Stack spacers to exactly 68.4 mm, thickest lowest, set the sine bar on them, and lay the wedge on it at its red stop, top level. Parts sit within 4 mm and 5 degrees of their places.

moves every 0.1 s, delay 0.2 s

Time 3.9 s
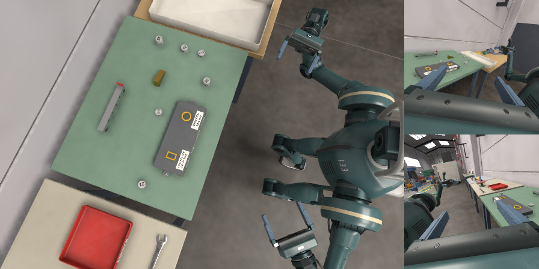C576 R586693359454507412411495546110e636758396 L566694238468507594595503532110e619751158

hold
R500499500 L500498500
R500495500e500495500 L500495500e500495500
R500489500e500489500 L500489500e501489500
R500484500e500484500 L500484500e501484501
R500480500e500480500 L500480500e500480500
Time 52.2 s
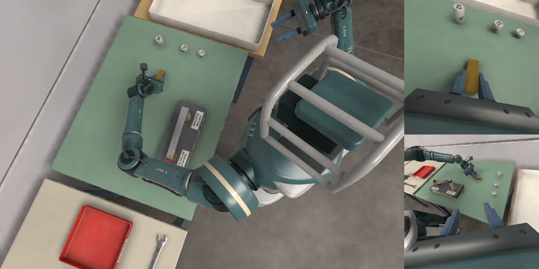C576 R569686389418555482479500598054e647715366 L454752382525571566594500465026e448692275

L502460489
L504458479501500500500
L507465466503500499500
L510474456505500498500
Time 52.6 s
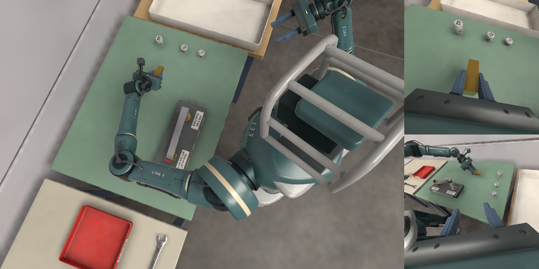C576 R569686389418555482479500598054e647715366 L454738379524571566594500466026e444684271

L512484450506500498500
L512489448507500498500
L513493447507501497500
L512493447507501497500
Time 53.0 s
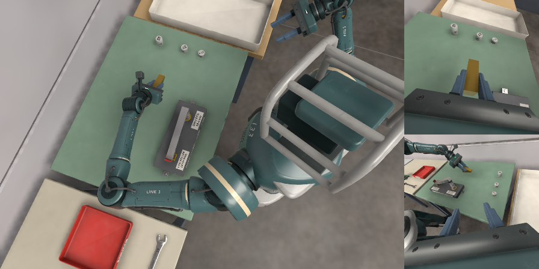C576 R569686389418555482479500598054e647715366 L458728360525566571594500466026e440678250

L512494447506500498500
L512493448506500498500
L513493448507500497500
L512494447507500497500
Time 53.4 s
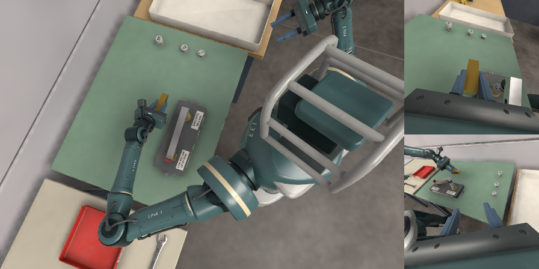C576 R569686389418555482479500598054e647715366 L463726337528558577594500466026e444676225

L511495448506501498500
Re500500500 L510495451506501499500e529474462
L510498451506500499500e533478464
L510501452505500498500e535485467
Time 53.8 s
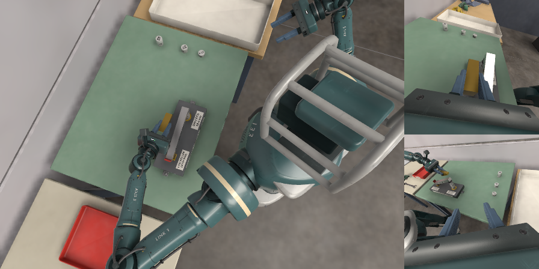C576 R569686389418555482479500598054e647715366 L468723315531549582594500465026e455666204

L509509460504500498500e527491477
L505516472e515498488
L502518484
L501515493
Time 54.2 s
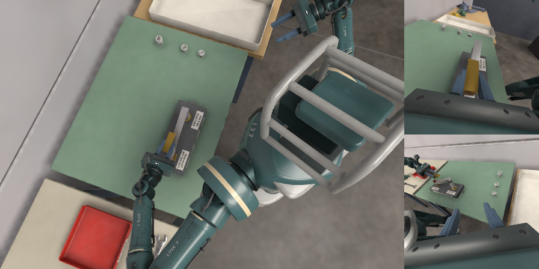C576 R569686389418555482479500598054e647715366 L472725297531542585594500466026e468659190

L501509498
hold
hold
hold
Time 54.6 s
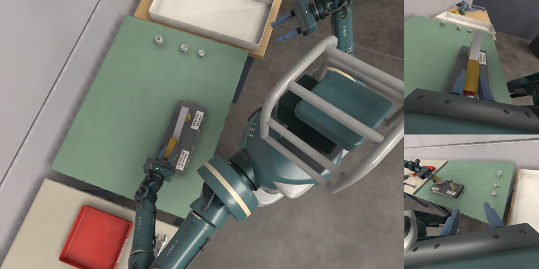C576 R569686389418555482479500598054e647715366 L472731294531542585594500466026e468661190

L500501499501500500500
L500503498
L501503497501500500500
L500504497501500500500
L499504497
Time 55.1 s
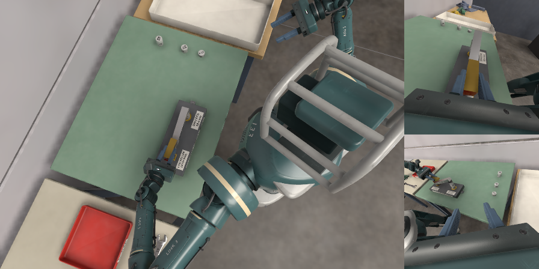C576 R569686389418555482479500598054e647715366 L472732294531542585594500466026e468661190

L499504498
L501504499
L501503501
L500503501500500500522
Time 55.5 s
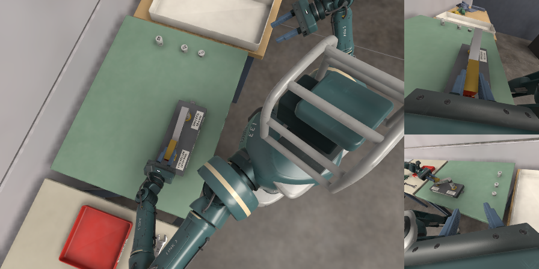C576 R569686389418555482479500598054e647715366 L472734292531541586594500466026e468662190

L500502500
hold
hold
hold
